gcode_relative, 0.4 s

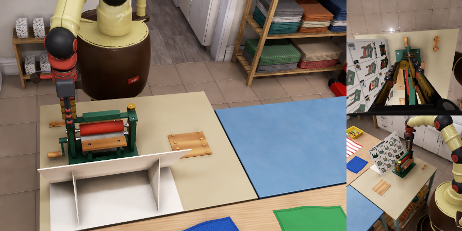R 505 -462 209, 0 -1 -100, -91 42 0, 28. Base. Camera 1307 -782 1017, -53 51 -68, 62 78 11

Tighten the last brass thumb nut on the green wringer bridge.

G91 G1 X-0.1 Y-0.3 Z-0.1 A0.2 B0.1 C-51.5 S14.1
